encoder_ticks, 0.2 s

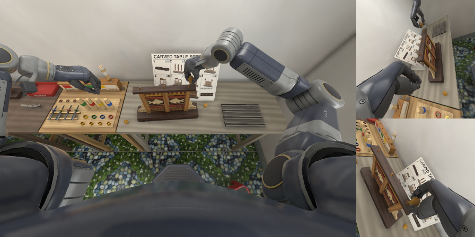R joints 36 79 -75 99 64 -73 27, 519 -60 300, 0 -1 -100, 83 55 0, 13, tips 15 33 124, 24 60 126, 6 61 125, -10 43 56, -22 42 51. L joints 81 73 -67 89 105 -86 -51, 444 360 307, 4 -7 -100, -56 83 -9, 0, tips 15 -44 124, 24 -52 126, 6 -53 125, -10 -41 61, -21 -41 55. Torso joints 646. Base. Head 0 62. Camera 98 2 708, 47 0 -88, 0 -100 0
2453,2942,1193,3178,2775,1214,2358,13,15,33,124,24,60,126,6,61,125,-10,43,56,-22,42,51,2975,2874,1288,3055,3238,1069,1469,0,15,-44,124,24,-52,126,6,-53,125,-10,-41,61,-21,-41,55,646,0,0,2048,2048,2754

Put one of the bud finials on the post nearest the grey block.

2439,2931,1179,3167,2757,1230,2361,0,16,46,119,22,52,122,6,55,123,-10,43,56,-21,41,52,2976,2875,1289,3056,3240,1068,1470,0,16,-48,123,23,-49,125,6,-52,124,-10,-41,61,-21,-41,55,645,0,0,2048,2047,2754
